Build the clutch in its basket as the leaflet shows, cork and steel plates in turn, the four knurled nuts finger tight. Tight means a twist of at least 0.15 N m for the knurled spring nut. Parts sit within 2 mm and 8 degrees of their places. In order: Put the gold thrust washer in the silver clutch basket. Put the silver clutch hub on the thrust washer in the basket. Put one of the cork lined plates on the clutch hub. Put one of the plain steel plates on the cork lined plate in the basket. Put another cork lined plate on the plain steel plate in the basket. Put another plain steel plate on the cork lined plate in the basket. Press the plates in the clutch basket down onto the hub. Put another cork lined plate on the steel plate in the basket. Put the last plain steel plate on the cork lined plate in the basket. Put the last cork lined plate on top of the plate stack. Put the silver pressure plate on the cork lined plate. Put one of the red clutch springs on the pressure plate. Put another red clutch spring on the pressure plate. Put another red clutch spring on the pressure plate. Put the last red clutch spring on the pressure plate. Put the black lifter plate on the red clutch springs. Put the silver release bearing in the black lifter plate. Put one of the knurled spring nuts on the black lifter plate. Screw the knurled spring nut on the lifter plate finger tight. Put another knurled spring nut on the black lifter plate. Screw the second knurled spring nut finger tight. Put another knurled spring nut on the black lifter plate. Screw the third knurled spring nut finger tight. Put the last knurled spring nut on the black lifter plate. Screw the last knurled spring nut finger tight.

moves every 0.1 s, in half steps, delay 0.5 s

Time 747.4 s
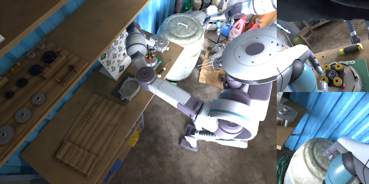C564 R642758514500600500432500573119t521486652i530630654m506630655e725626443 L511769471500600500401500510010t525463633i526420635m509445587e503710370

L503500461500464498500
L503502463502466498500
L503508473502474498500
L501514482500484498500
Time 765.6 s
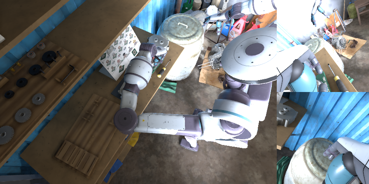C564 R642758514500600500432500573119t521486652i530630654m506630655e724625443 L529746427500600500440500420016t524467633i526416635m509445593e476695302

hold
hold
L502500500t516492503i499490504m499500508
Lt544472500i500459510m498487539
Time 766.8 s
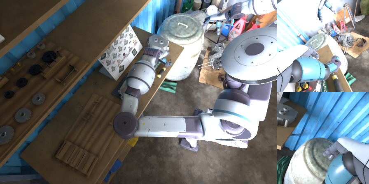C564 R642758514500600500432500573119t521486652i530630654m506630655e725625443 L531748423501600500450501413034t585422624i529349639m505385656e476692296

Lt471551512i493595518m502612459
Lt460551498i500571501m503574444
L500500500t471537493i502534495
Lt482522492i501513497
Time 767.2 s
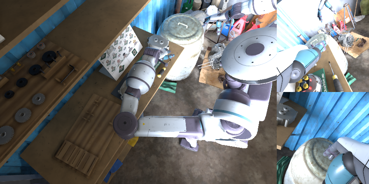C564 R642758514500600500432500573119t521486652i530630654m506630655e725625443 L531748423501600500450501413026t577375593i535333630m506324638e476692296

Lt492504495i500502499m500501493
L498500502500498500500t497501498m500500494
L491504518500492500500t498501498i500502499
L481506538500486500500t498502498
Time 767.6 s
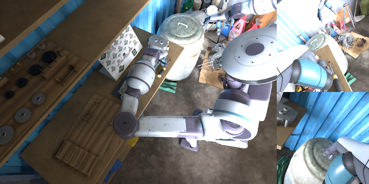C564 R642758514500600500432500573119t521486652i530630654m506630655e725625443 L531748423501600500450501413000t549423608i525428657m508442611e476692296

L467510565500478500500t498501497i501504499
L457512585500470502500e502490557
L451514596500464502500e507488570
L449514599500462502500e509490574
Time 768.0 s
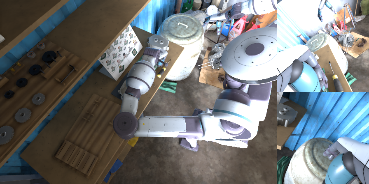C564 R642758514500600500432500573119t521486652i530630654m506630655e725625443 L531748424501600500451501413000t532444603i526438654m509446594e476692296

L450518594502462502500e511496571
L455524586502466502500e512502567
Re496498499 L465532563502474502500e509510551
L477540543502484502500e506518533
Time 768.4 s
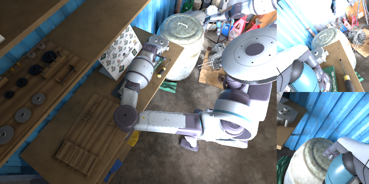C564 R642758514500600500432500573119t521486652i530630654m506630655e725625443 L525750435501600500464500407000t530445600i526442653m509445593e476692304

L488548523503492504500e503524518
L492542512e501522508
L498528502e500516500
L502512500e500508498
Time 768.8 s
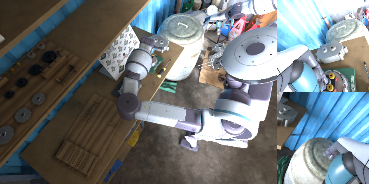C564 R642758514500600500432500573119t521486652i530630654m506630655e726626443 L514754457501600499491499400000t530445600i527442653m509445593e479691319

L500498500e500498498
hold
L500502500
L499510504
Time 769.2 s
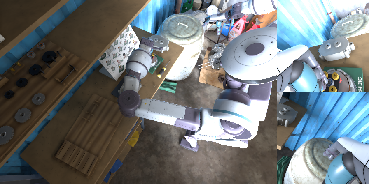C564 R642758514500600500432500573119t521486652i530630654m506630655e725626443 L511762461500600500496500400000t530445600i527442653m509445593e480695325

L500522510
L500524510
L499518506
L500512502
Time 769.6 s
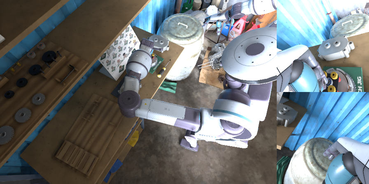C564 R642758514500600500432500573119t521486652i530630654m506630655e725626443 L512764461500600500496500400000t530445600i527442653m509445593e480696325

L500510500
L500506500
hold
L498504502i499499500
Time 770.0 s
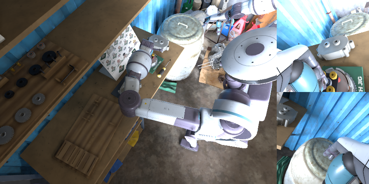C564 R642758514500600500432500573119t521486652i530630654m506630655e725626443 L512767463500600500496500400000t530445600i527442653m509445593e480698326

hold
hold
hold
Li499498501
L498504502i499497501
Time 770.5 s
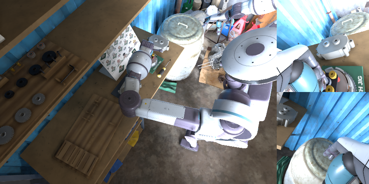C564 R642758514500600500432500573119t521486652i530630654m506630655e725626443 L511769463500600501496501400000t530446600i527443653m509445593e480699327

Li499498501
hold
Li499497501
Li499494502
Li499493502
hold
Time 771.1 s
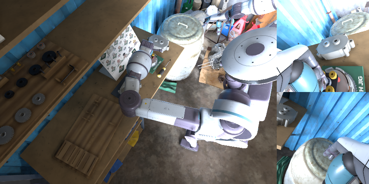C564 R642758514500600500432500573119t521486652i530630654m506630655e725626443 L511769463500600501496501400000t530445600i526443652m509445593e480699327

Li498493502
L499500504i498492502
L499494504
L500478502
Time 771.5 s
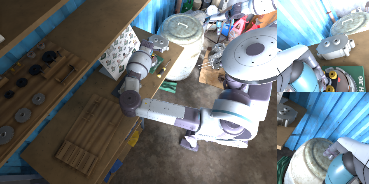C564 R642758514500600500432500573119t521486652i530630654m506630655e725626443 L511769463500600500496500400000t530447600i526443653m509445593e480699327

L500458502e500472498
L502442498i500499500e499462496
L503436493i500500501e498462490
L508440476500494498500e496462480
L512446457500490500500i500501500
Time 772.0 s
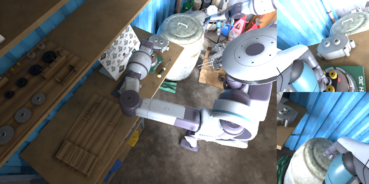C564 R642758514500600500432500573119t521486652i530630654m506630655e725626443 L511768463500600500496500400000t530447600i526441653m509445593e480699327

L520456431500484500500i500503499
L528468409500480500500
L530472397500476498500i500501500
L532474397498476498500e491472418
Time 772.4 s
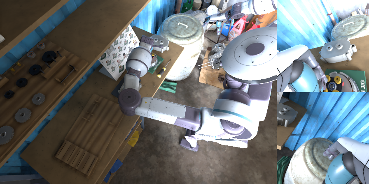C564 R642758514500600500432500573119t521486652i530630654m506630655e725626443 L511760463500600501496501400000t530446600i526440654m509445593e480693326

L531476401498478500500i500498501e497470427
L530480407498480500500e500476435
L523480427498482498500e500480445
Re500502502 L519488446498488498500i500501500e502486465
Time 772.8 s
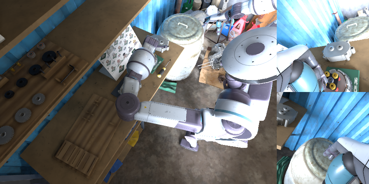C564 R642758514500600500432500573119t521486652i530630654m506630655e725626443 L515749450500600501507501400000t530446600i526442653m509445593e478686315

L509494472
L501496492498498500500
hold
Li500501500
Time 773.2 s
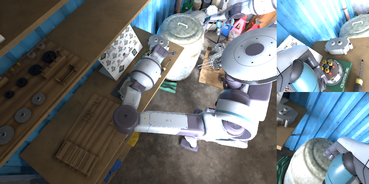C564 R642758514500600500432500573119t521486652i530630654m506630655e725625443 L521744432500600501521501402000t530446600i526440654m509445593e477681298

hold
Lt500498507i499490503m500500505
Lt497510535i498472505m499496524
Lt494539552i500447503m497470550
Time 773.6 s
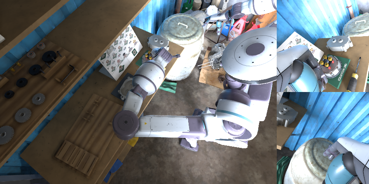C564 R642758514500600500432500573119t521486652i530630654m506630655e725626443 L524742422500600501528501404000t530446600i526440654m509445593e477679293

Lt492562543i502448499m497442553
Lt495556520i505465497m498431535
Lt498533502i505478495m500452512
Lt499514498m501476501
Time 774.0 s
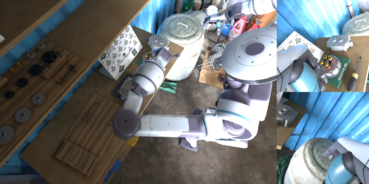C564 R642758514500600500432500573119t521486652i530630654m506630655e725625443 L524742422500600500529500404000t530445601i526439654m509446594e477679294

Lt500506498
hold
Lt500501500m500499500
hold
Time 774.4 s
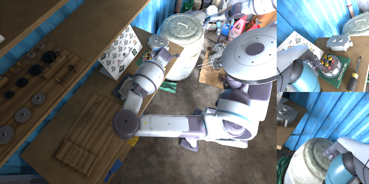C564 R642758514500600500432500573119t521486652i530630654m506630655e725626443 L524742422500600500529500404074t523490654i526386657m505406650e477679294

hold
hold
hold
hold
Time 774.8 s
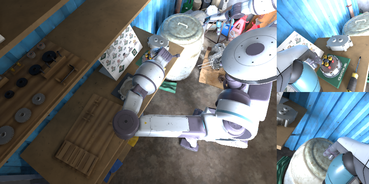C564 R642758514500600500432500573119t521486652i530630654m506630655e725625443 L524742422500600500529500404119t522514652i530371653m506370655e477679294

hold
hold
hold
hold
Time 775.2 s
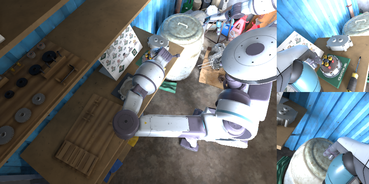C564 R642758514500600500432500573119t521486652i530630654m506630655e725625443 L524742422500600500529500404119t522514652i530370653m506370655e477679294

hold
hold
hold
hold
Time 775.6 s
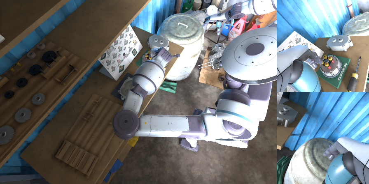C564 R642758514500600500432500573119t521486652i530630654m506630655e725625443 L524742422500600500529500404119t522514652i530370653m506370655e477679294

hold
